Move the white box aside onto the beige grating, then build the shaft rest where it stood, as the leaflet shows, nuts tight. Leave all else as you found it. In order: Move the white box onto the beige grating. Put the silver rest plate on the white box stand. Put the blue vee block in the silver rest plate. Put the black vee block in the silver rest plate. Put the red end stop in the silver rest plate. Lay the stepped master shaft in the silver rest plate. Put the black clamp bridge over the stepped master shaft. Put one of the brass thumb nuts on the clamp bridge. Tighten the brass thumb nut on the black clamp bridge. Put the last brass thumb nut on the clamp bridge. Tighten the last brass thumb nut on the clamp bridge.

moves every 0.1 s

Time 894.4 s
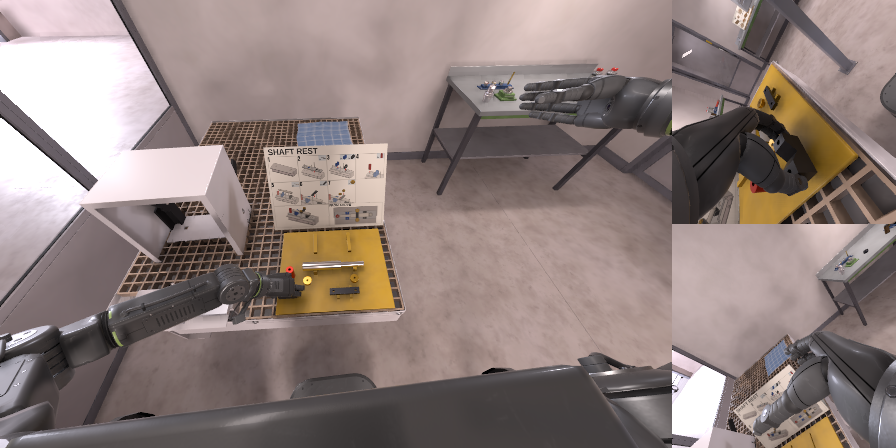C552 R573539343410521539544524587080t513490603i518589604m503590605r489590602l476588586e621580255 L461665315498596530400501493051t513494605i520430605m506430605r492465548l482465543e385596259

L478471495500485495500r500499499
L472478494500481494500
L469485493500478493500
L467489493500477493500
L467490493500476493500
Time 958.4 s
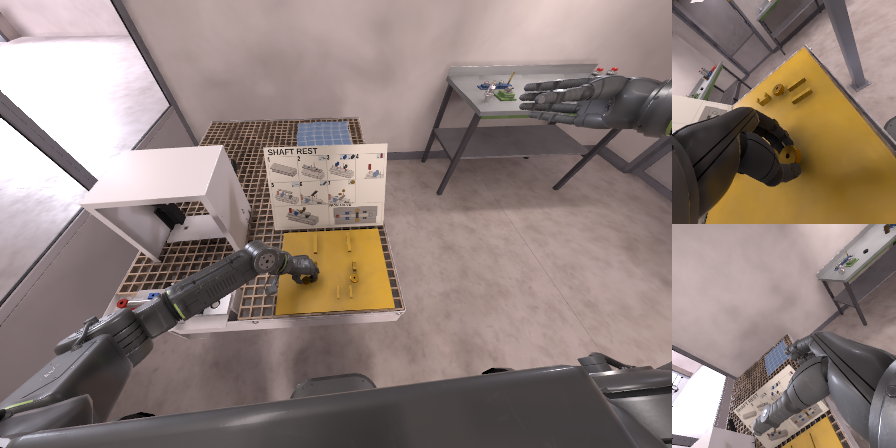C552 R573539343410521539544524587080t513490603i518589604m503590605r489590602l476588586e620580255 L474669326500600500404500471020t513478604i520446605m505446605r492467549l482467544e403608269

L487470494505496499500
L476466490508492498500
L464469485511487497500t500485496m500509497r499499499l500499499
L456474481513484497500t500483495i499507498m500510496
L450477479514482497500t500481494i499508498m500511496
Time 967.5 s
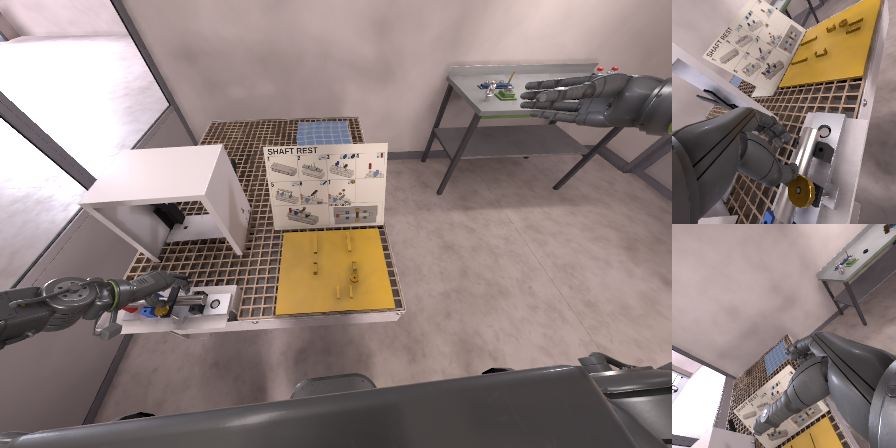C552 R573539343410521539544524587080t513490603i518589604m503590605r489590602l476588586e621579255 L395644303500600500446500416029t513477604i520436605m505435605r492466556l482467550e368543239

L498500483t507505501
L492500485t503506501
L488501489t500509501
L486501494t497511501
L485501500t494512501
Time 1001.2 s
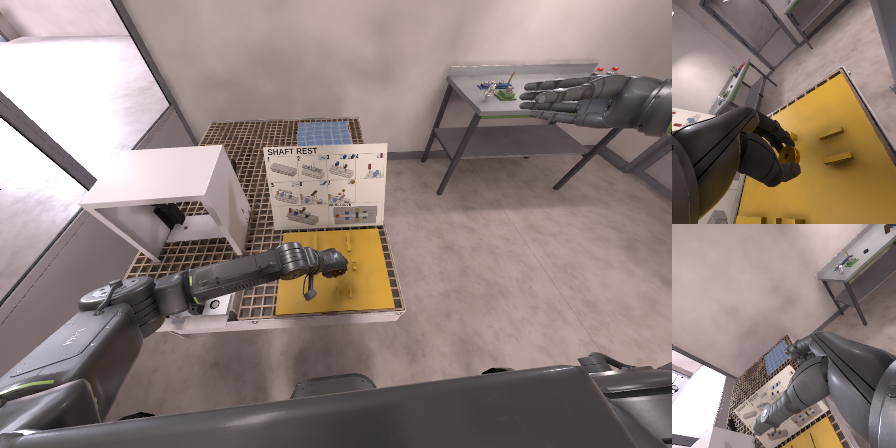C552 R572539343410521539544524587080t513490603i518589604m503590605r489590602l476588586e620579255 L497658327505599511411510456018t513478604i521448606m505446605r492466550l482467545e405601279

L434483488511479494500r500499498l500499498
L432484489510478495500
L429484489509477496500
L428484489507476497500e461483444
L427484489504476498500
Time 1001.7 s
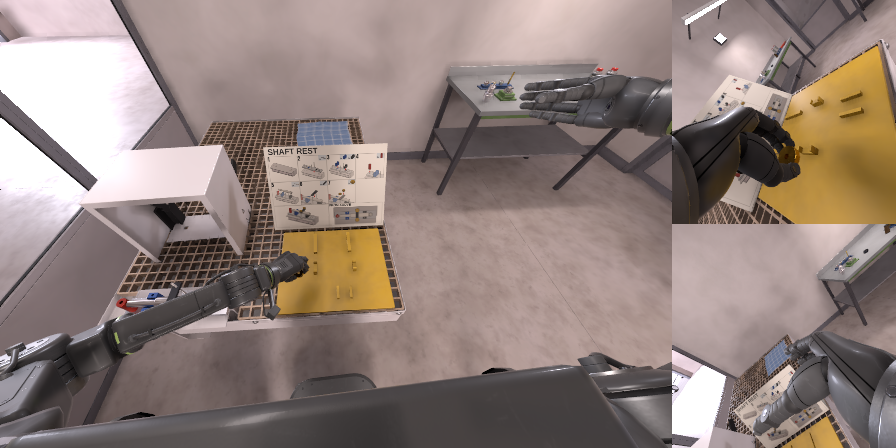C552 R573539343410521539544524587080t513490603i518589604m503590605r489590602l476588586e621580256 L468650323507596528431525432018t512478604i521448606m505446605r492465548l482466543e387600255

L427484489502476499500r500499499l500499500
L427484490501476500500
L427485490499475500500
L427485490498475499500
L427486490496475499500
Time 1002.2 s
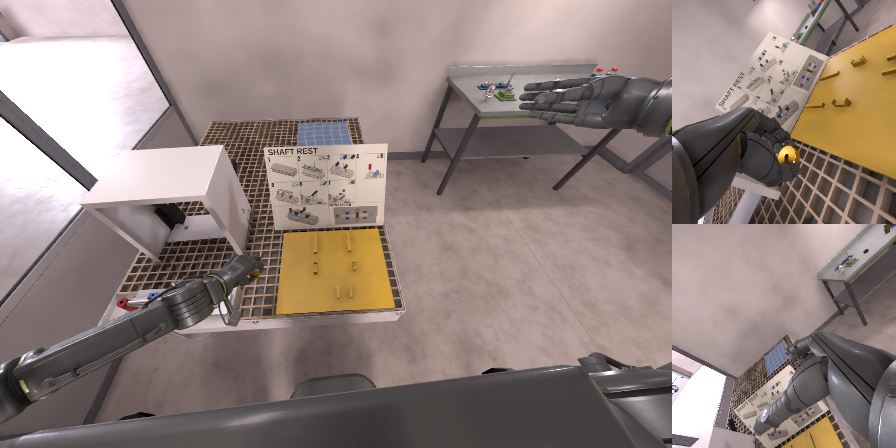C552 R573539343410521539544524587080t513490603i518589604m503590605r489590602l476588586e621580256 L439644320498596530458526413018t512478604i521448606m505446605r492464547l482465543e375587239

L428486491494476498500
L429487492492476497500
L431488492491477496500
L432489492489477496500
L434489493488478495500
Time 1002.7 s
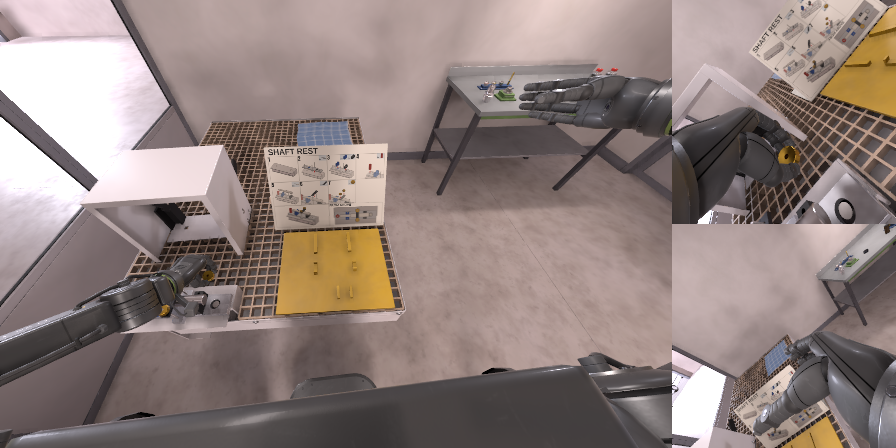C552 R573539343410521539544524587080t513490603i518589604m503590605r489590602l476588586e621580256 L411639316495598518489517402018t512478604i521448606m505446605r492464547l482465543e369567232

L437489493488479495500
L441490494488480495500
L452495495490484495500
L467503496493489497500
L482507497496494498500
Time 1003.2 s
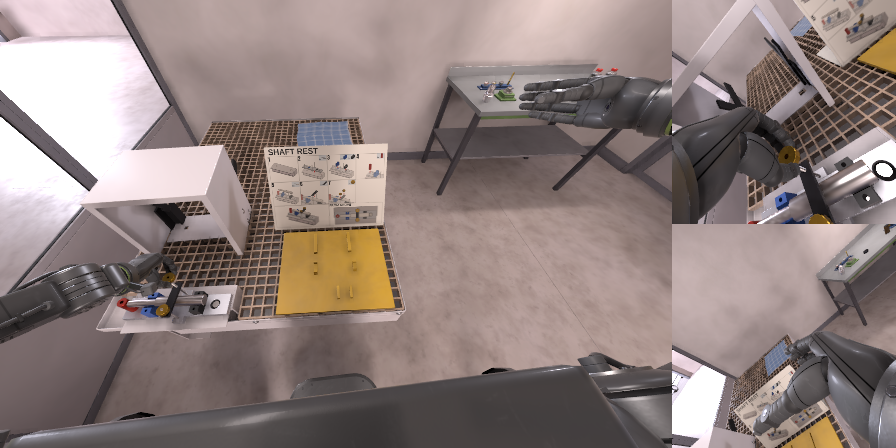C552 R573539343411521539544524587080t513490603i518589604m503590605r489590602l476588586e621580256 L389637314500600502515502401018t512478604i521448606m505446605r492464547l482465543e368555230

L492506497
L497503498
hold
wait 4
L501500499
L502499499
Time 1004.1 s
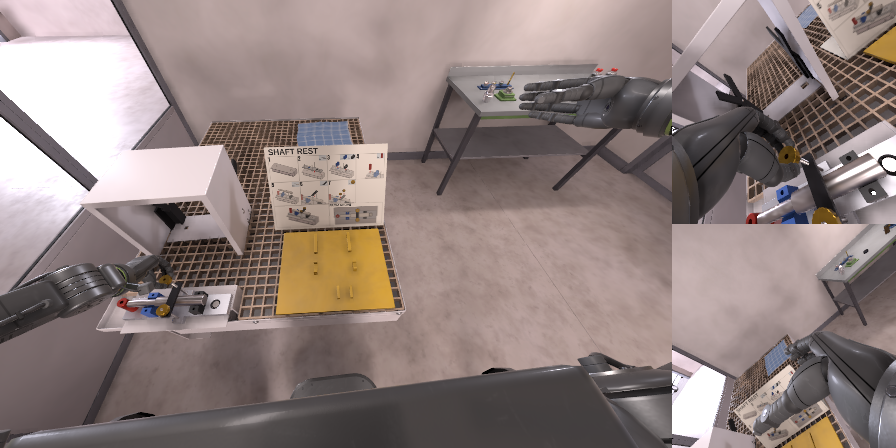C552 R573539343411521539544524587080t513490603i518589604m503590605r489590602l476588586e621580256 L387639313500600500517500401018t512478604i521448606m505446605r492464547l482465543e368556230

hold
L501499499
hold
hold
L501502499500500501500
L502505500
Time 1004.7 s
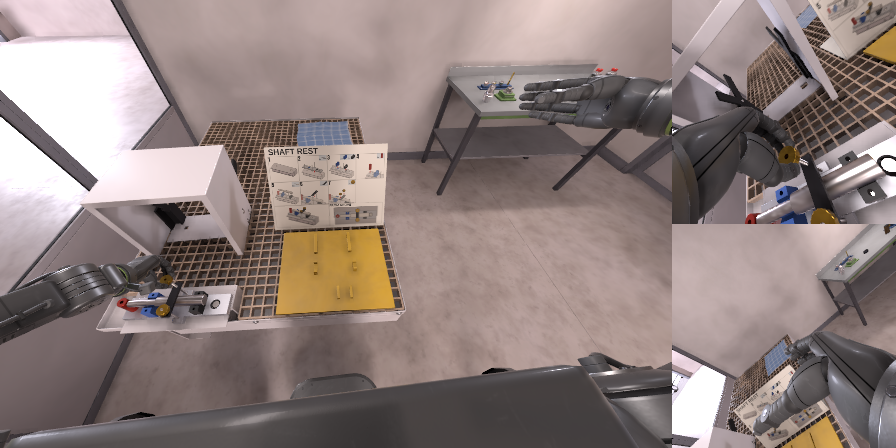C552 R573539343411521539544524587080t513490603i518589604m503590605r489590602l476588586e621580256 L388639313500600500517500401018t512478604i521448606m505446605r492464547l482465543e368556230

L502507500
L501508500
L501507499
L501507499
hold
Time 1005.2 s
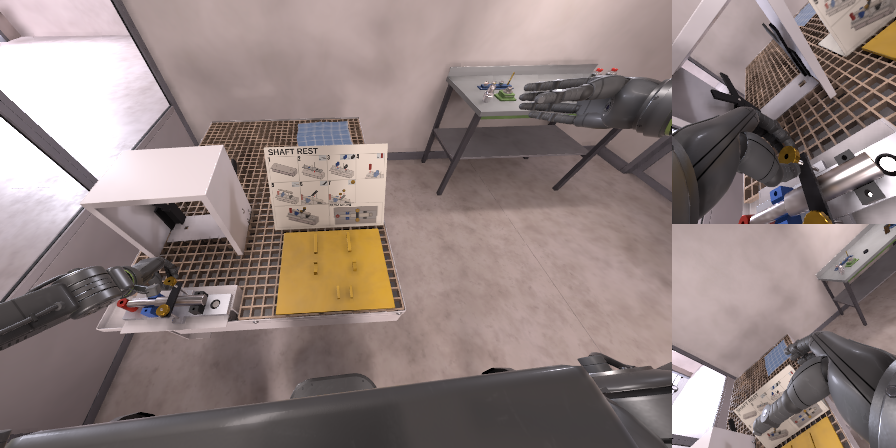C552 R573539343411521539544524587080t513490603i518589604m503590605r489590602l476588586e621580256 L388642314500600500517500401018t512478604i521448606m505446605r492464547l482465543e368559231

L500502499
hold
hold
L500502499501500501500
L500504499501500502500
L500507498
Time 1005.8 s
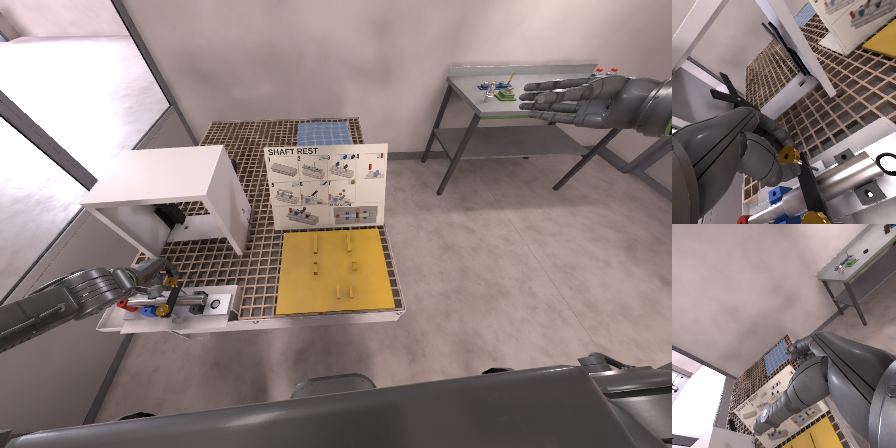C552 R573539343411521539544524587080t513490603i518589604m503590605r489590602l476588586e621580256 L388643314499600501517501401018t512478604i521448606m505446605r492464547l482465543e368560231

L500507498501500502500
L500505498500500500500
L498502498499500498500
hold
L498500498499502498500
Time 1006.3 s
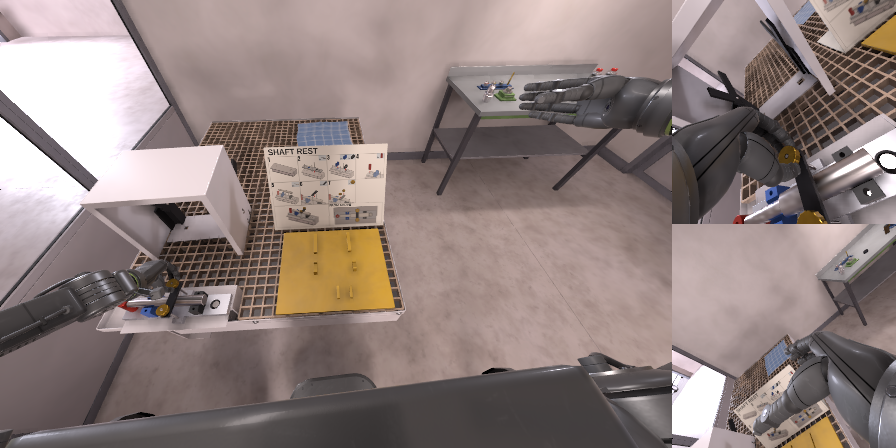C552 R573539343411521539544524587080t513490603i518589604m503590605r489590602l476588586e621580256 L388645313499600500517501401018t512478604i521448606m505446605r492464547l482465543e368561231

L499501497499512499500
L499501497499524500500
L499501497500534500500
L499500498501532500500
L498500498501522500500t500481494i497513496r499499500
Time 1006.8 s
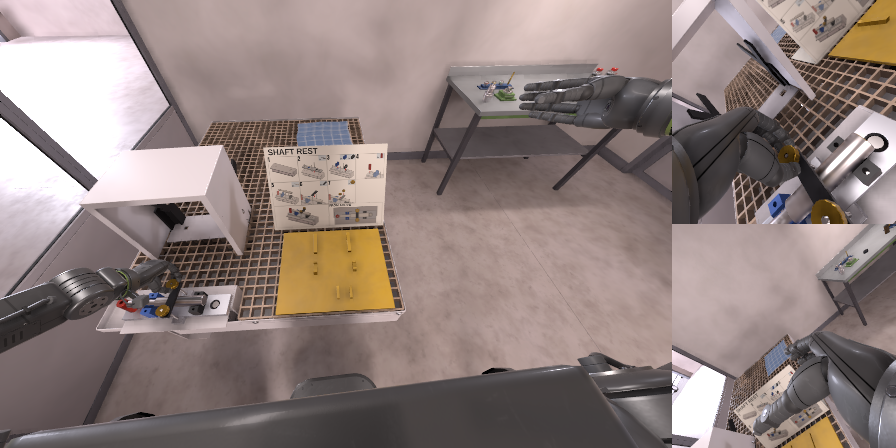C552 R573539343410521539544524587080t513490603i518589604m503590605r489590602l476588586e621580255 L388645313500600499487499401018t513477604i521448606m504445605r492464547l482465543e368560230

L498500498501511500500
hold
hold
hold
hold
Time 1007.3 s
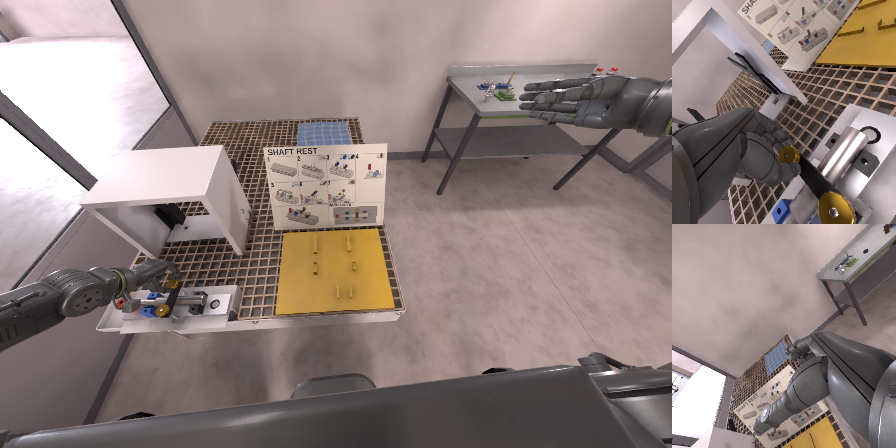C552 R573539343410521539544524587080t513490603i518589604m503590605r489590602l476588586e620580256 L388645313500600500478500403020t513478604i520447606m504445605r491464547l482465543e367560231

Lt500484495i498511496m500509496
Lt500494499i499504499m500504499
Lt500501500i500499500m500499500
Lt500501500i500499500
Lt500502500i500499500m500498500
Lt499502500i500498500m500498500
Lt499505500i499495499m500495500r500500501l500500501
L500500499t499507500i499489499m500491500r500502503l500502502
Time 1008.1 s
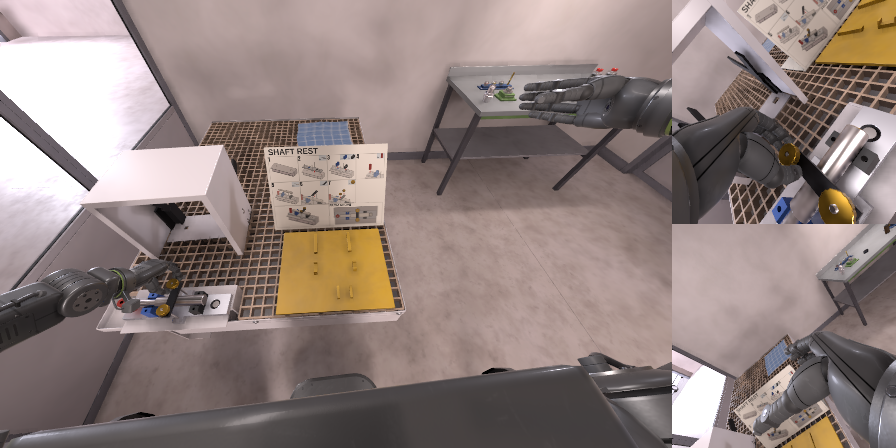C552 R573539343411521539544524587080t513490603i518589604m503590605r489590602l476588586e621580256 L387645313500600500478500403029t513482604i520441606m504440605r491464548l481465543e368560231

Lt500505500i499489498m501494500r500501503l501503503
Lt500503500i500494499r500501505l500501503
Li501500500r500501503l501500502
Lr500500502l500500501
Lr500500502l500500501
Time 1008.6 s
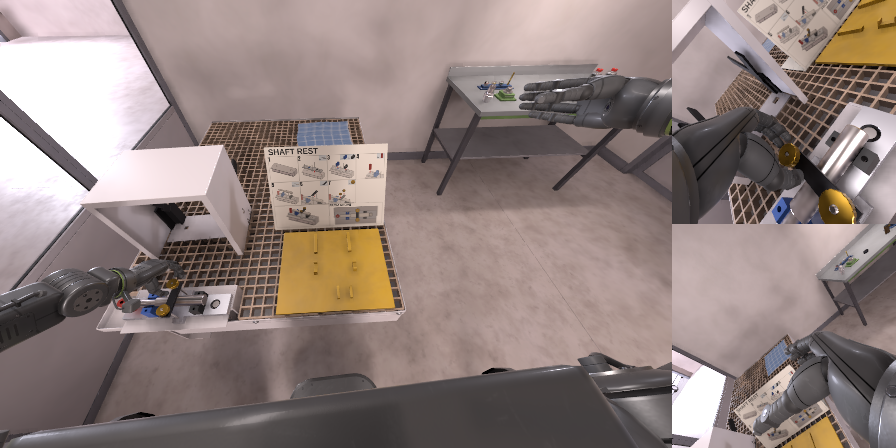C552 R573539343411521539544524587080t513490603i518589604m503590605r489590602l476588586e621580256 L388645313500600500478500403039t513486604i520435605m505435605r491466552l482467547e368560231

L500498502i500501500l500500501
L500497506l501500501
L497498510r500500502l501500501
L494499513l500500501
L494499515l500500501
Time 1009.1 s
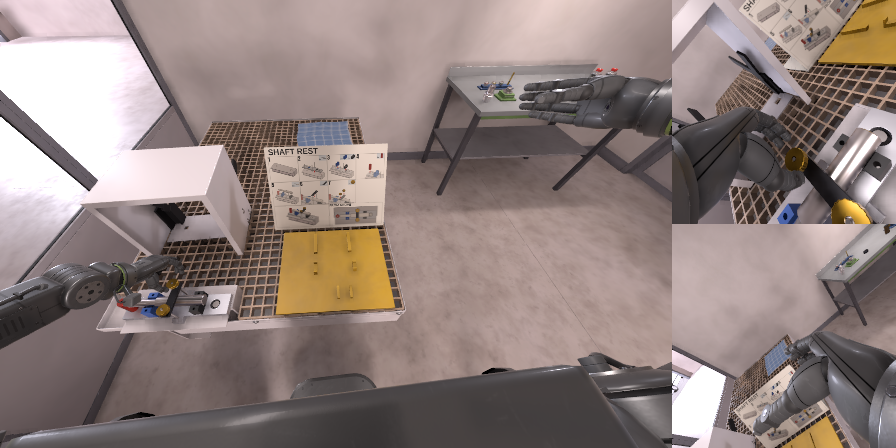C552 R573539343411521539544524587080t513490603i518589604m503590605r489590602l476588586e621580256 L386645317500600500478500403041t513489605i520435605m505435605r491466555l482467548e368562232

L496499516t500498500r500501501l500500501
L500499516t500496500
L505499515t501493500l501500501
L510499511t502491500
L514499507t504491500
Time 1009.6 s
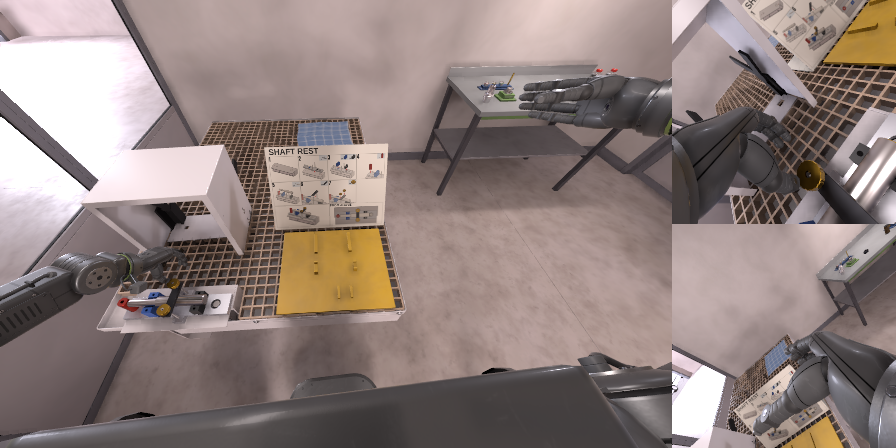C552 R573539343411521539544524587080t513490603i518589604m503590605r489590602l476588586e621579256 L387645322500600500477500403041t507489604i520435605m505435605r491467556l482467550e369568234

L516499501t506491500
L516499495t508494500
L514500488t509498500
L509500484t508502500
L502501482t506506501
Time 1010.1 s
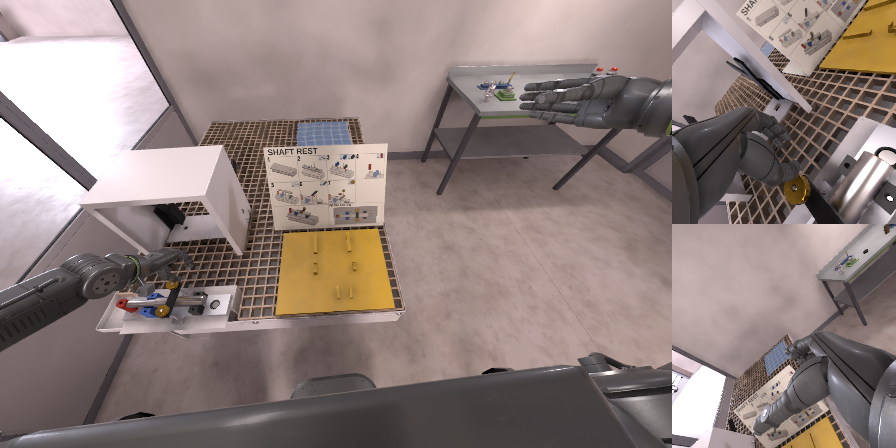C552 R573539343411521539544524587080t513490603i518589604m503590605r489590602l476588586e621580255 L391645321499600500477500403028t514476603i520435605m505435605r491467556l482467550e369568233

L496501483t504509501
L490501486t501512502
L486501490t497514502
L484501496t494514501
L484501501t493512501
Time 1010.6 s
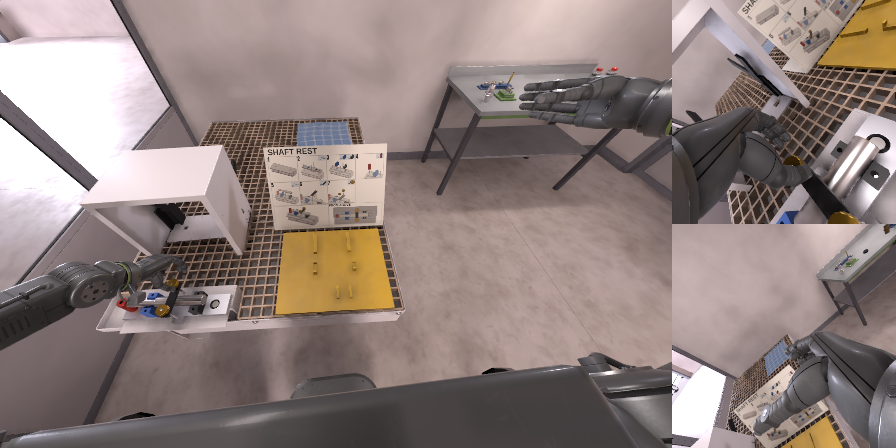C552 R573539343410521539544524587080t513490603i518589604m503590605r489590602l476588586e620580256 L388645317500600500478500402042t522490605i520435605m505435605r491467556l482467550e368563232

L487501508t492506500
L492501512t490500500
L498500514t492497499
L504499514t493493499
L510499510t497492500
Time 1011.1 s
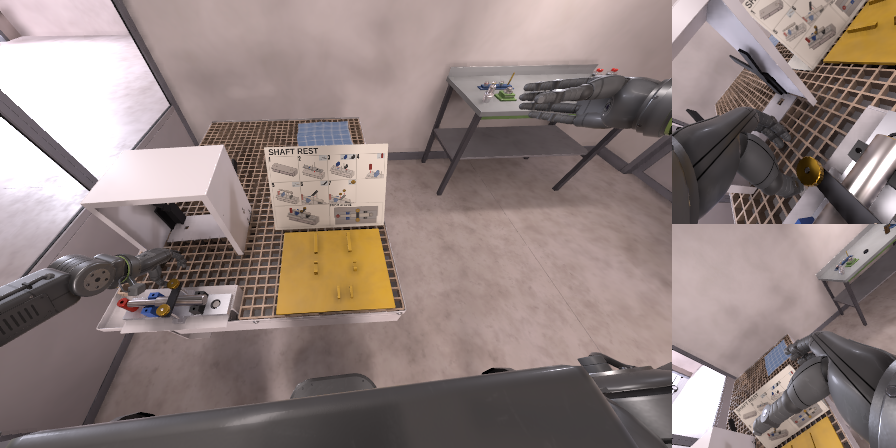C552 R573539343411521539544524587080t513490603i518589604m503590605r489590602l476588586e621579256 L386645322500600500478500403045t507493604i520435605m505435605r491467556l482467550e369567234

L513499506t500492500
L515499500t504493500
L515499495t507494500
L513500489t509496501
L510500484t512500502
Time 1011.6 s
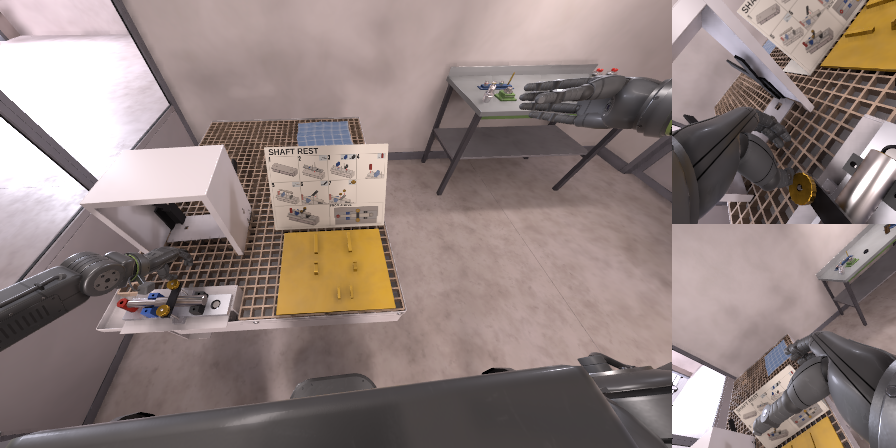C552 R573539343411521539544524587080t513490603i518589604m503590605r489590602l476588586e621580255 L391645321500600500477500403029t505477602i520435605m505435605r491467556l482467550e370569234

L504500482t513505502
L497501481t511510502
L490501484t507515502
L485501489t502516502
L483502496t497516502
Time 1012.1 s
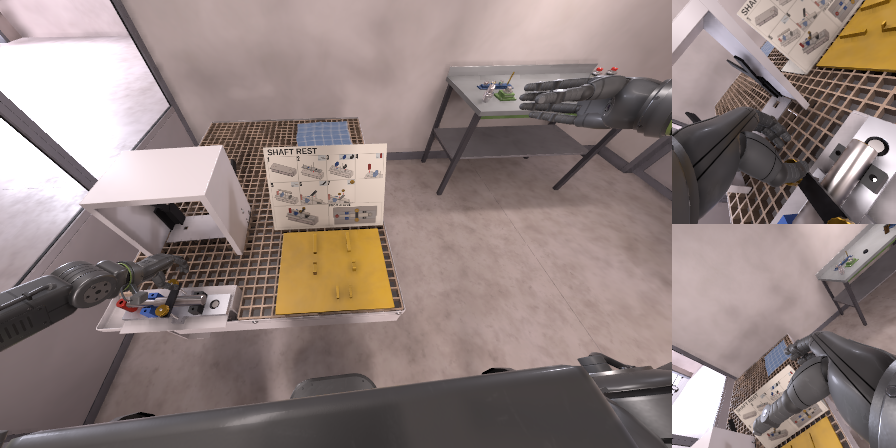C552 R573539343410521539544524587080t513490603i518589604m503590605r489590602l476588586e620580256 L389645317500600500478500403037t523485604i520435605m505435605r491467556l482467550e368564232

L484502502t496512501
L488501508t494507500
L493500512t494501500
L500499514t493497499
L505499513t493493499
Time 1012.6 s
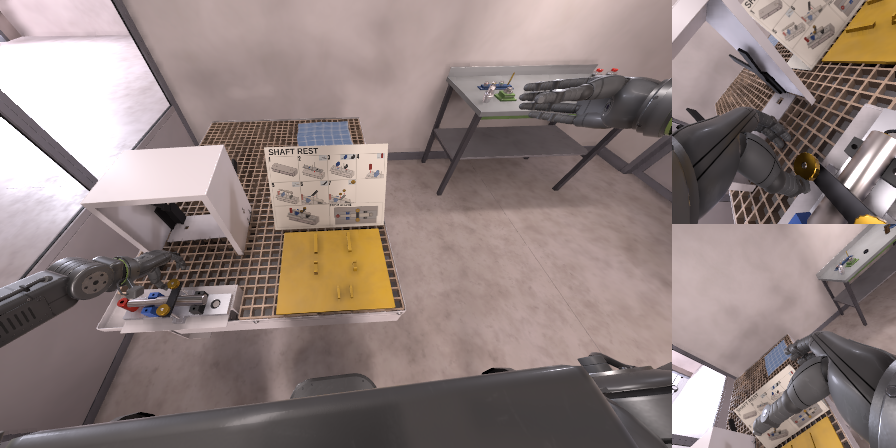C552 R573539343411521539544524587080t513490603i518589604m503590605r489590602l476588586e621579256 L386646320500600500478500403050t513498604i520435605m505435605r491467556l482467550e369566233

L510499511t495491499
L513499507t499487500
L515499502t503486500
L516498496t507487500
L514499489t511490501
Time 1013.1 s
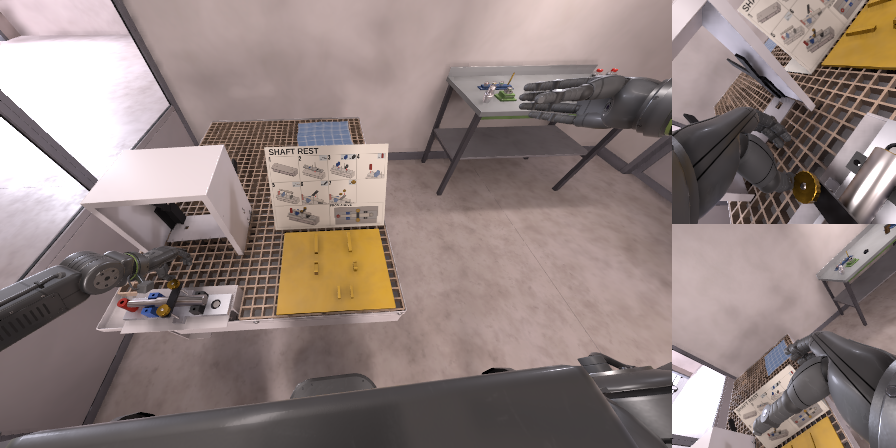C552 R573539343411521539544524587080t513490603i518589604m503590605r489590602l476588586e622579255 L390645322500600500477500403033t504481603i520435605m505435605r491467556l482467550e370569234

L510499484t513496501
L504500482t512502502
L497501482t509507502
L490502485t505511502
L485502489t501514502
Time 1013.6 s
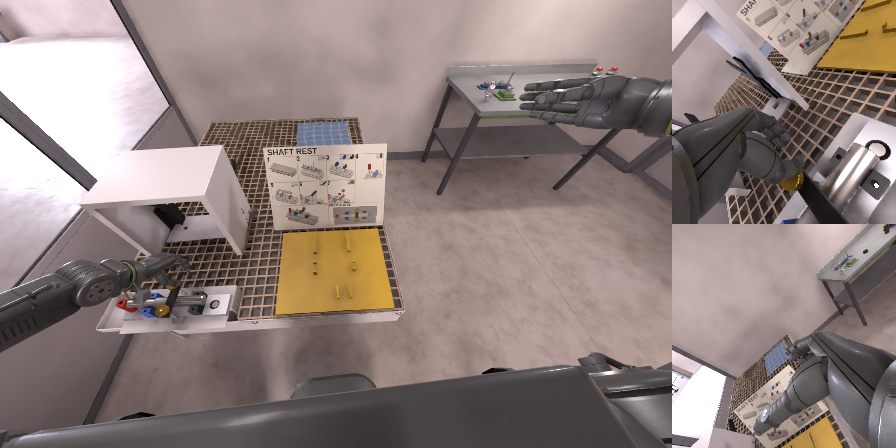C552 R573539343410521539544524587080t513490603i518589604m503590605r489590602l476588586e620580256 L390645317500600500478500403027t522475603i520435605m505435605r491467556l482467550e368565232

L483502495t496516502
L482501501t495516502
L484501508t492512501
L490500514t491504500
L498500516t491499500
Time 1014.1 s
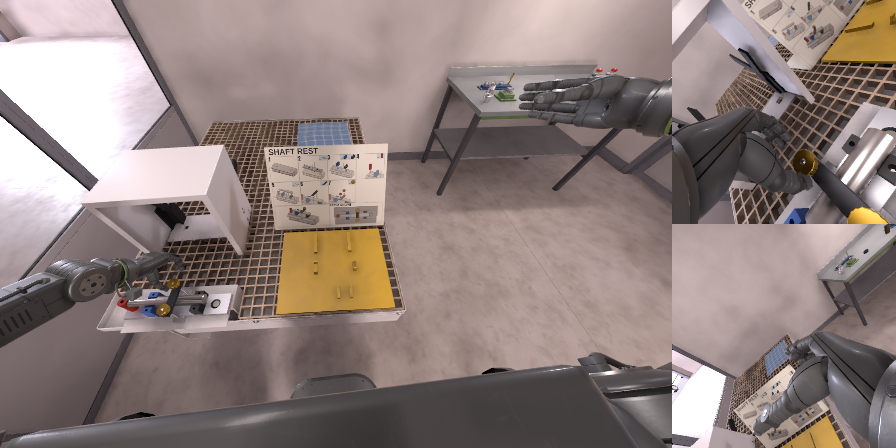C552 R573539343411521539544524587080t513490603i518589604m503590605r489590602l476588586e621579256 L385646320500600500478500403048t517496605i520435605m505435605r491467556l482467550e369565233

L505499516t491495499
L512499512t493492499
L516499507t497491499
L517499500t501492500
L517499494t505493500
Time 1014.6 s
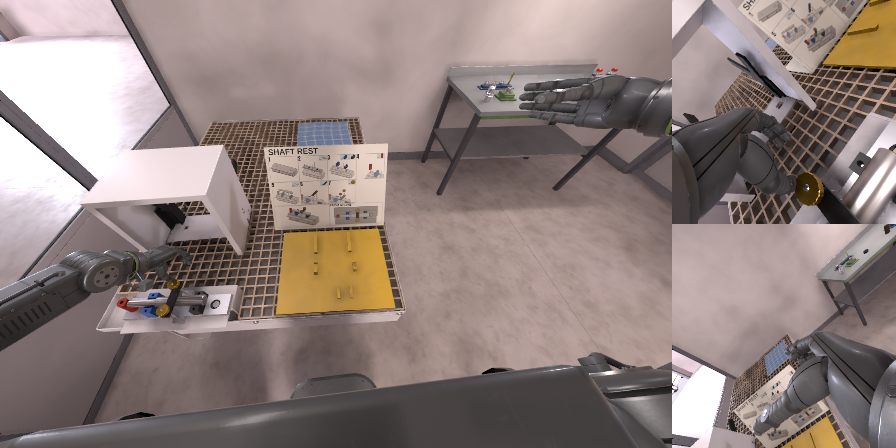C552 R573539343411521539544524587080t513490603i518589604m503590605r489590602l476588586e621580256 L390645323500600500477500403038t504486603i520435605m505435605r491467556l482467550e370570235

L514499487t508495501
L510500482t510499501
L503500479t510504502
L496501479t508508502
L488501483t505512502
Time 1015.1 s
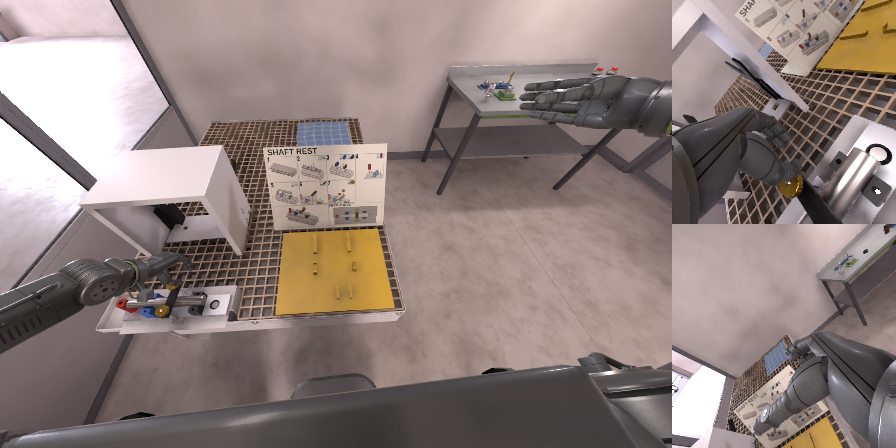C552 R573539343410521539544524587080t513490603i518589604m503590605r489590602l476588586e620580255 L391645318499600500478500403028t518476603i520435605m505435605r491467556l482467550e368566232

L484501487t500514502
L484502488t496514501
L488502487t494511501
L493501489t493505500
L498500492t496498500
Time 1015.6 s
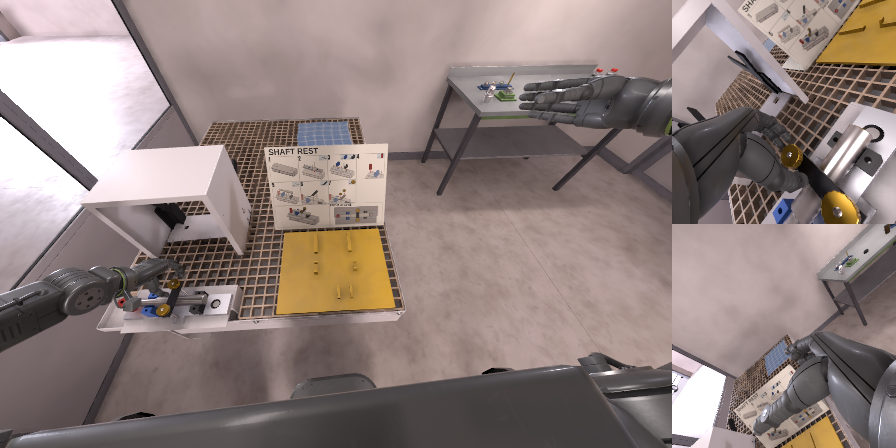C552 R573539343411521539544524587080t513490603i518589604m503590605r489590602l476588586e621580256 L387646314500600500478500403044t514492605i520435605m505435605r491467556l482467550e368561231

Lt498495499
hold
Lt500497500
hold
L501500501
L502499505
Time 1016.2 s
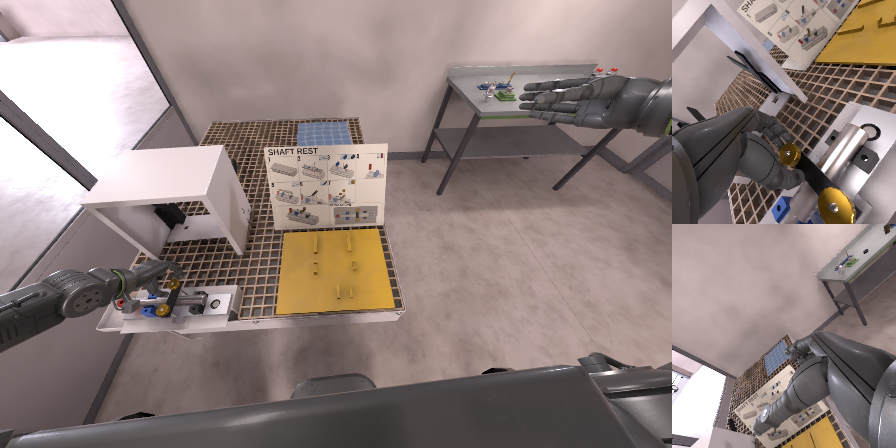C552 R573539343411521539544524587080t513490603i518589604m503590605r489590602l476588586e621580256 L387646313500600500478500403039t513487605i520435605m505435605r491467556l482467550e368560231

L502498510
L498498513
L495499515
L494499516
L497499516t499495499
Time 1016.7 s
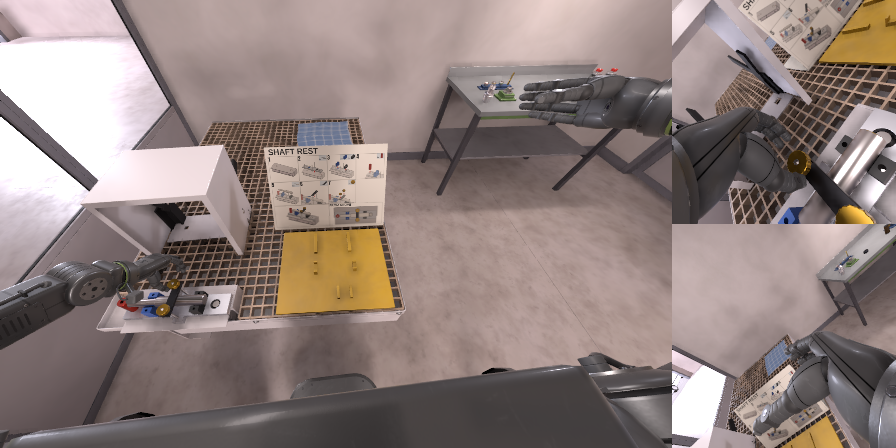C552 R573539343411521539544524587080t513490603i518589604m503590605r489590602l476588586e621580256 L386646318500600500478500403044t513492605i520435605m505435605r491467556l482467550e368565233

L502499516t500492499
L507499514t501489499
L513499510t503488499
L516499505t506489500
L517499498t508491500
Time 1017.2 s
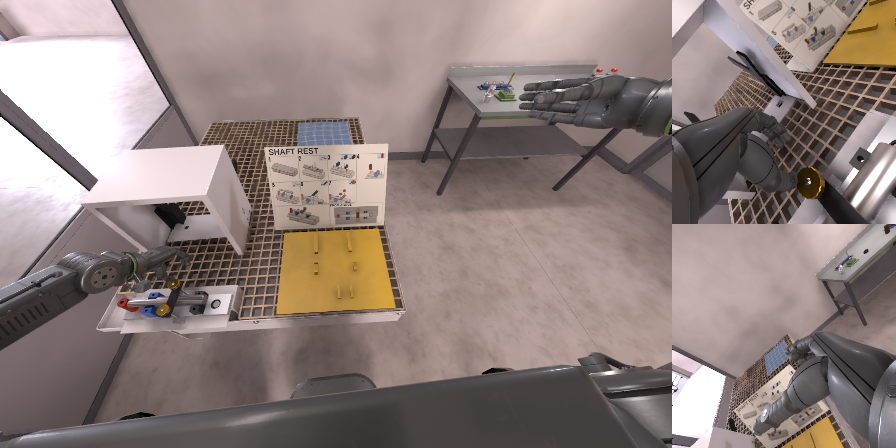C552 R573539343411521539544524587080t513490603i518589604m503590605r489590602l476588586e622579256 L389646323500600500477500403035t507483603i520435605m505435605r491467556l482467550e370570234

L515499491t508496501
L510500486t507501501
L504499484t503503501
L498500484t501506501
L493500486t499507500
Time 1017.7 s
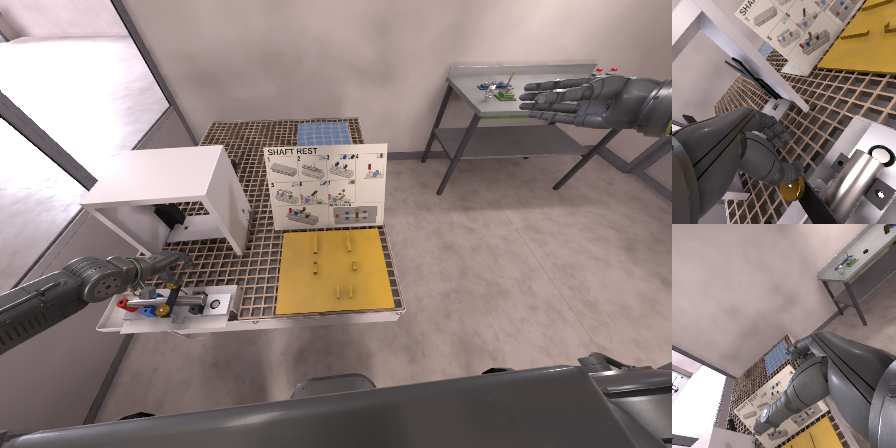C552 R573539343410521539544524587080t513490603i518589604m503590605r489590602l476588586e621580256 L392645319499600500478500403030t518478604i520435605m505435605r491467556l482467550e369567233

L488501489t497509501
L485501493t494511501
L482500498t491511501
L483500505t490509500
L486500512t489504499
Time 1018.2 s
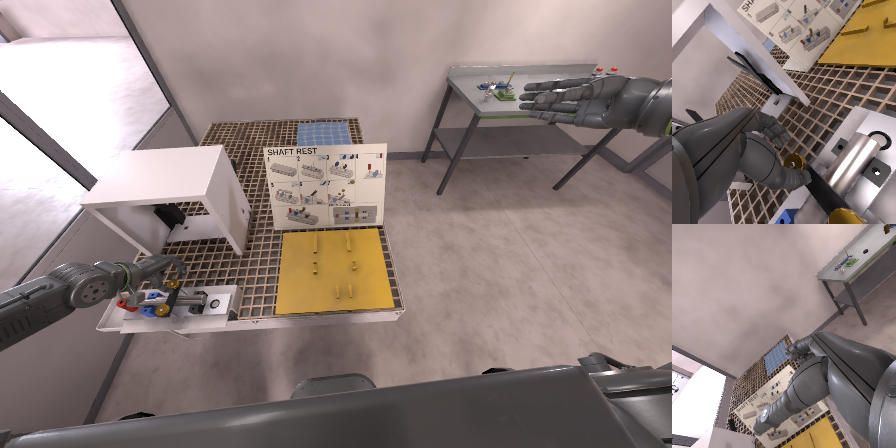C552 R573539343410521539544524587080t513490603i518589604m503590605r489590602l476588586e620580256 L387646317500600500478500402044t517492605i520435605m505435605r491467556l482467550e368564232

L493500517t490498499
L502500517t494495499
L509499515t497494500
L514499510t503495500
L516498504t506495501e501505505
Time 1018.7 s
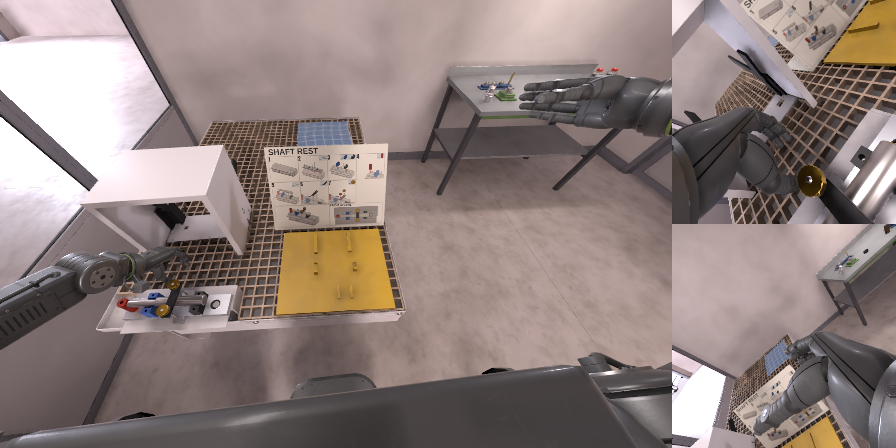C552 R573539343411521539544524587080t513490603i518589604m503590605r489590602l476588586e621580255 L388646323500600500477500403040t506488604i520435605m505435605r491467556l482467550e370570234

L517499497t507497501
L515500490t508498501
L512500484t509501501
L506500480t508503501
L499500479t506506501
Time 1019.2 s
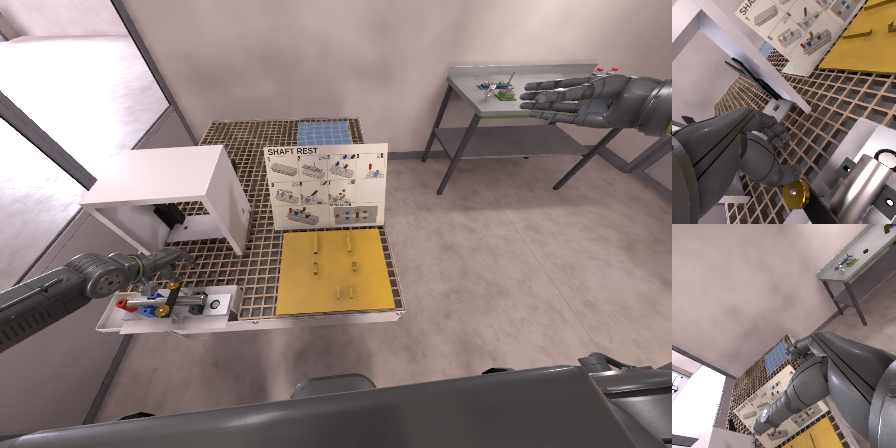C552 R573539343411521539544524587080t513490603i518589604m503590605r489590602l476588586e621579255 L393645320499600500477500403032t515480604i520435605m505435605r491467556l482467550e369568233

L492501482t503507501
L486500487t500506500
L483500494t497505500
L483500501t496503500
L485500508t494501500
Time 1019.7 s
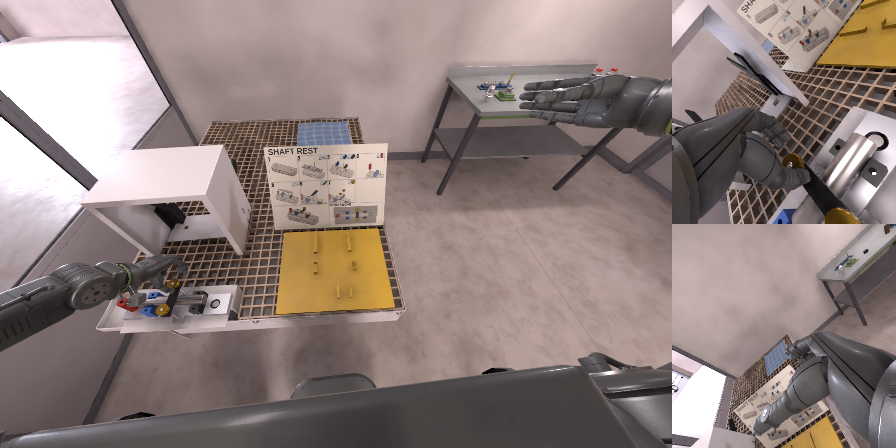C552 R573539343410521539544524587080t513490603i518589604m503590605r489590602l476588586e621579256 L388646316500600500478500403042t518490605i520435605m505435605r491467556l482467550e368563232

L490500513t494498499
L495499516t494495499
L502499517t495492499
L508499516t498490499
L514499511t501490500
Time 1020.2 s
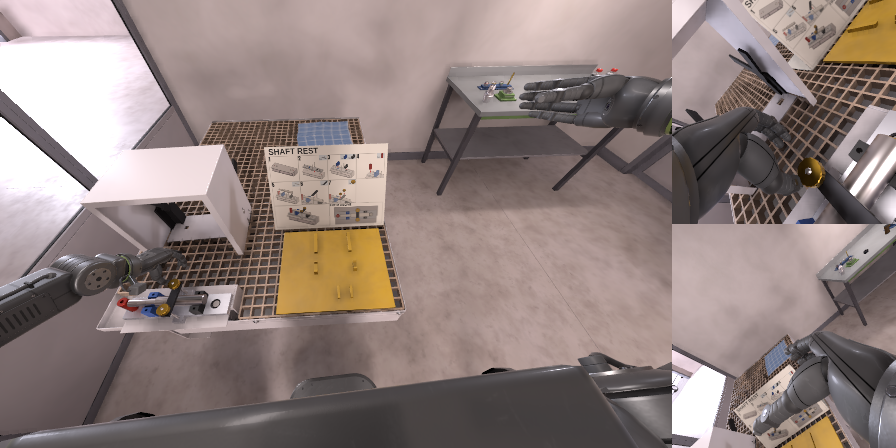C552 R573539343411521539544524587080t513490603i518589604m503590605r489590602l476588586e621579256 L386646322500600500477500403041t508489604i520435605m505435605r491467556l482467550e369568235

L517499504t503493500
L519498497t504495500
L516499490t504498500
L511499485t504501501
L504500482t502504501
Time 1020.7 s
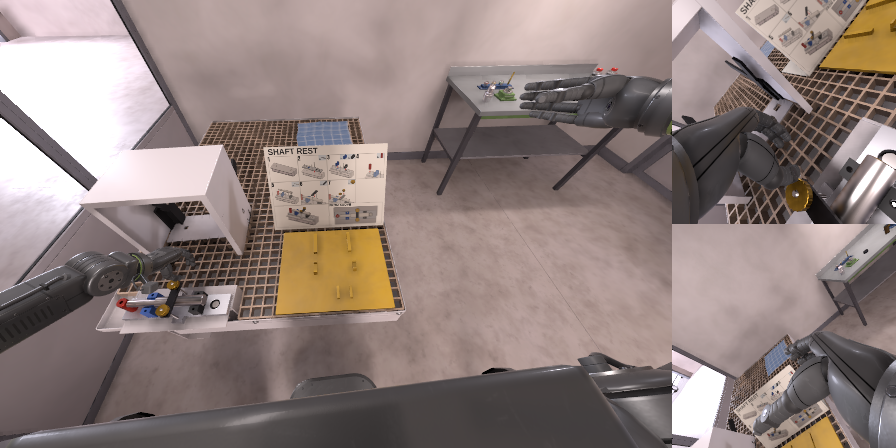C552 R573539343411521539544524587080t513490603i518589604m503590605r489590602l476588586e621579256 L392645322499600500478500403031t512479603i520435605m505435605r491467556l482467550e369569234

L498500481t501507501
L491500483t499508501
L486500487t497510501
L484501489t495511501
L486502487t492513501
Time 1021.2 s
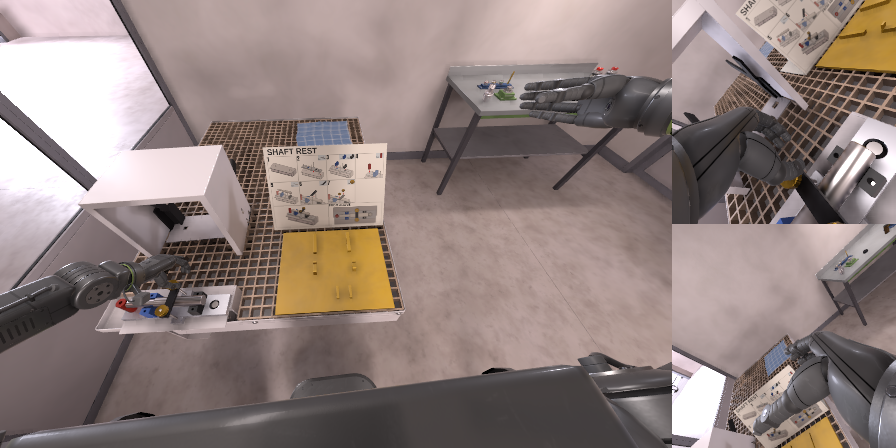C552 R573539343410521539544524587080t513490603i518589604m503590605r489590602l476588586e620579255 L390645316500600500478500402029t521477604i520435605m505435605r491467556l482467550e367563231

L488502485499495500500t489517501
L491503486499484500500t487520501
L492503489499472500500t485525501
L493503492500465500500t483528501
L497499499502471500500t495504500
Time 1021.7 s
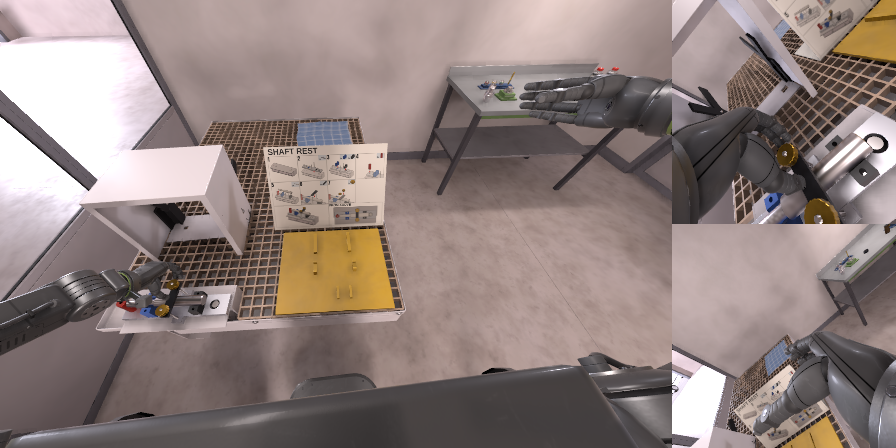C552 R572539343410521539544524587080t513490603i518589604m503590605r489590602l476588586e620579256 L388646312500600498497498400044t511492605i520435605m505435605r491467556l482467550e367560230

Lt502493500
Lt505489501
Lt504492500
L501499499500499500500
hold
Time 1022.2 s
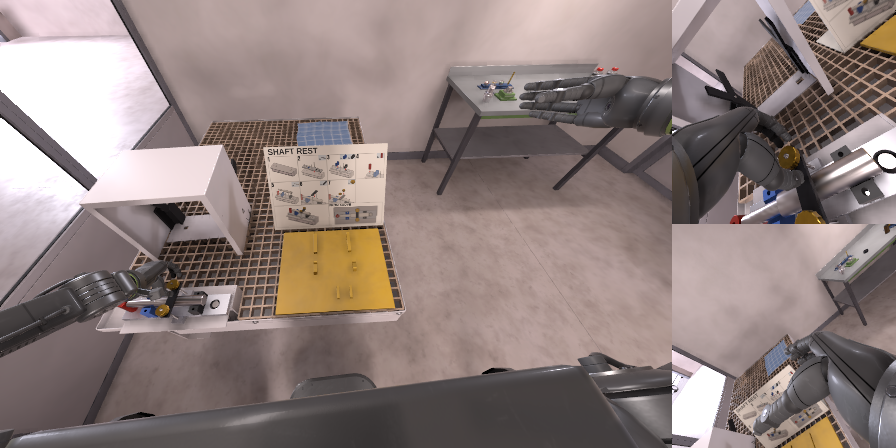C552 R573539343410521539544524587080t513490603i518589604m503590605r489590602l476588586e621579256 L388646313500600500517500401039t512487605i520435605m505435605r491467556l482467550e368562231

L499500498
L499500498500505500500
L500500499500516500500
L500500499500527500500
L500499499500535500500
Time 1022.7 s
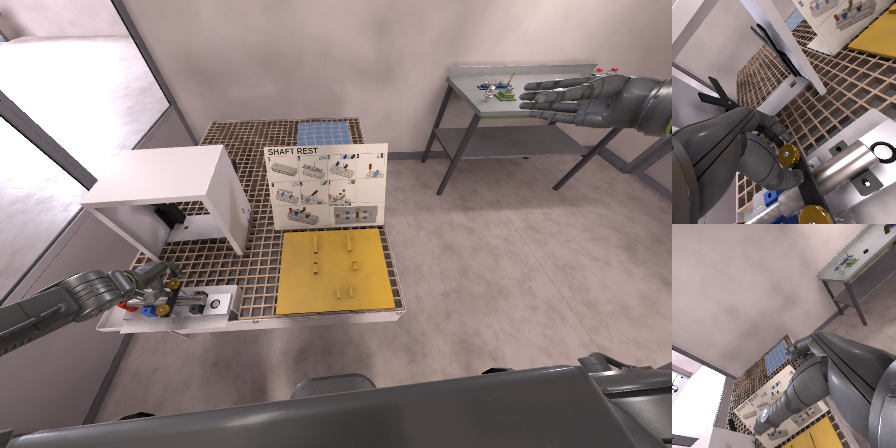C552 R573539343411521539544524587080t513490603i518589604m503590605r489590602l476588586e621579256 L388646313500600499504499400038t512486604i520435605m505435605r491467556l482467550e368561231

L500498502501529500500
L499497506502519500500
L497497509
L493498512
L492499514
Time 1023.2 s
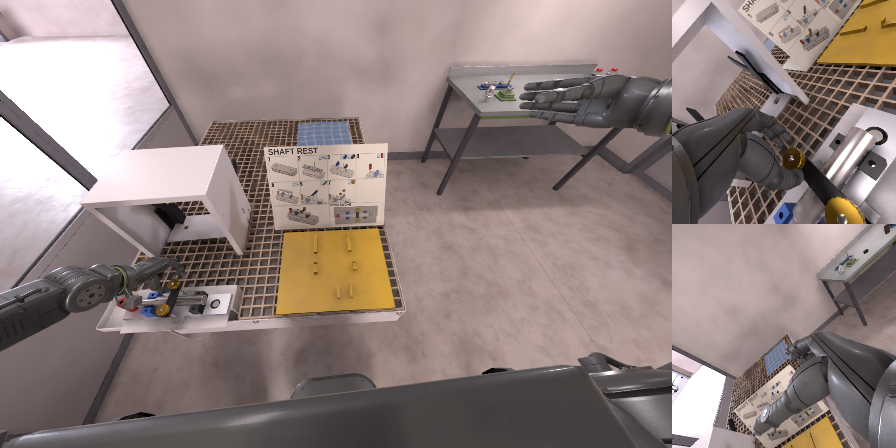C552 R573539343411521539544524587080t513490603i518589604m503590605r489590602l476588586e621579256 L387646316500600500477500403039t513487605i520435605m505435605r491467556l482467550e368562232

L494499517500500500500
L499499518
L504499518t501495500
L510499514
L515499509t504493500
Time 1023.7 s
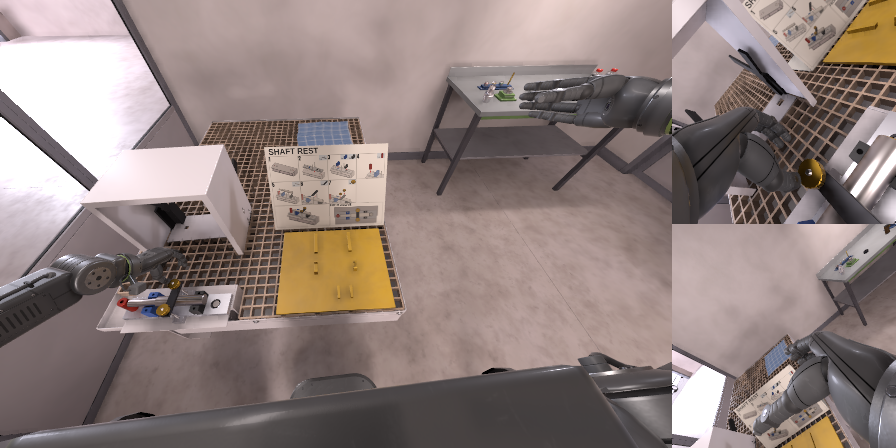C552 R573539343411521539544524587080t513490603i518589604m503590605r489590602l476588586e621579256 L387646322500600500477500403040t509488604i520435605m505435605r491467556l482467550e370569234

L518499501
L518499494t505497500
L515500487t506500500
L510500483t504503500
L503500481t503506501
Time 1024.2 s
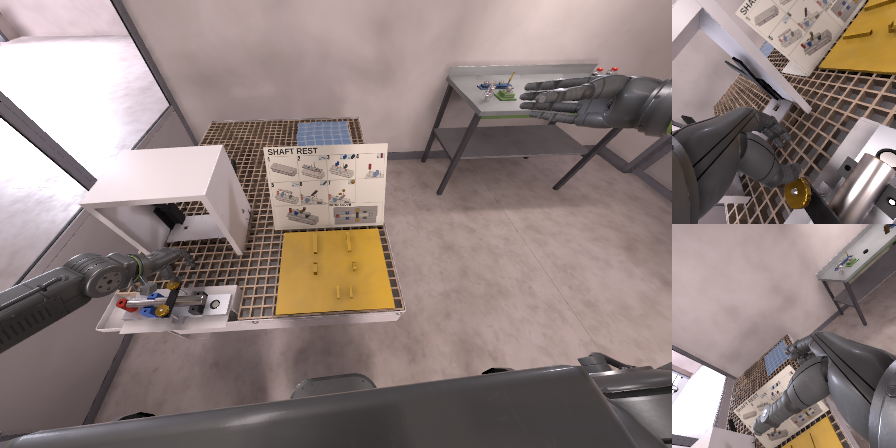C552 R573539343410521539544524587080t513490603i518589604m503590605r489590602l476588586e621579256 L392645321500600500477500403032t515480604i520435605m505435605r491467556l482467550e369568234

L496500481t501507501
L489500484t499508501
L485500488t497508501
L485501489t494508500
L488501487t492508500
